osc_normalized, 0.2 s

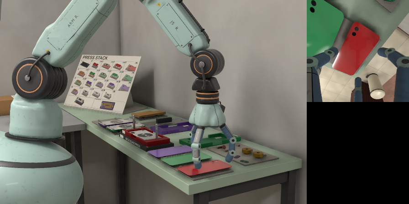R 169 -431 45, 0 -1 -100, -39 -92 1, 96, tips 0 -56 147, 48 29 146, -48 28 147. Base. Camera -693 -953 374, 76 62 -17, 63 -78 -2

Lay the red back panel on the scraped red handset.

[0.005, 0.001, -0.017, 0.000, 0.000, 0.000, -0.35, 0.000, 0.000, 0.000, 0.000, 0.000, 0.000, 0.000, 0.000, 0.000, 0.000, 0.000, 0.000]
